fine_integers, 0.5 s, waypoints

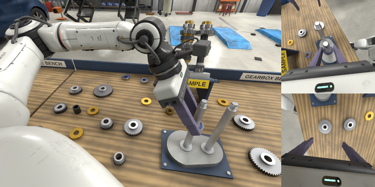R 585 -168 141, 0 0 -100, 94 34 0, 128. L 409 89 154, 17 -54 -83, -95 -30 0, 46. Base. Head 40 40. Camera 135 55 455, 58 49 -65, 65 -76 0
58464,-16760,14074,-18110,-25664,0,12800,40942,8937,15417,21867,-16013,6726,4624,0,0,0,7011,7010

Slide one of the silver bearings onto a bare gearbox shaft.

58480,-16735,14069,-18075,-25682,0,12800,41015,8989,6674,21954,-15960,6669,3624,0,-1,-3,7007,7011
